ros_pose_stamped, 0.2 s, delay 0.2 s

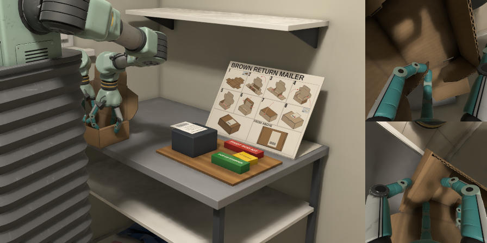R 498 60 63, 5 12 -99, 18 98 12, 68, tips 0 -42 146, 37 21 147, -36 21 147. L 544 213 45, 1 -6 -100, -99 14 -2, 69, tips 0 113 127, 7 -3 143, -7 1 142. Base. Camera -701 -956 592, 82 48 -31, 51 -86 1
right_pose: {position: {x: 0.4976, y: 0.0595, z: 0.0631}, orientation: {x: 0.090, y: 0.994, z: 0.060, w: 0.022}}
right_gripper: {position: 0.0677}
right_thumb: {thumb_x: 0.0000, thumb_y: -0.0417, thumb_z: 0.1463}
right_index: {index_x: 0.0368, index_y: 0.0212, index_z: 0.1467}
right_middle: {middle_x: -0.0358, middle_y: 0.0206, middle_z: 0.1467}
left_pose: {position: {x: 0.5439, y: 0.2131, z: 0.0445}, orientation: {x: 0.654, y: -0.756, z: 0.024, w: 0.015}}
left_gripper: {position: 0.0688}
left_thumb: {thumb_x: 0.0000, thumb_y: 0.1126, thumb_z: 0.1273}
left_index: {index_x: 0.0075, index_y: -0.0025, index_z: 0.1434}
left_middle: {middle_x: -0.0067, middle_y: 0.0007, middle_z: 0.1420}
base: {forward: 0.0000, left: 0.0000, turn_left: 0.000}

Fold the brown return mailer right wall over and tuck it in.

right_pose: {position: {x: 0.4986, y: 0.0615, z: 0.0560}, orientation: {x: 0.089, y: 0.996, z: -0.002, w: 0.018}}
right_gripper: {position: 0.0664}
right_thumb: {thumb_x: 0.0000, thumb_y: -0.0407, thumb_z: 0.1473}
right_index: {index_x: 0.0362, index_y: 0.0202, index_z: 0.1475}
right_middle: {middle_x: -0.0360, middle_y: 0.0208, middle_z: 0.1468}
left_pose: {position: {x: 0.5433, y: 0.2126, z: 0.0430}, orientation: {x: 0.654, y: -0.756, z: 0.024, w: 0.017}}
left_gripper: {position: 0.0539}
left_thumb: {thumb_x: 0.0000, thumb_y: 0.1128, thumb_z: 0.1271}
left_index: {index_x: -0.0021, index_y: -0.0003, index_z: 0.1386}
left_middle: {middle_x: 0.0034, middle_y: 0.0012, middle_z: 0.1373}
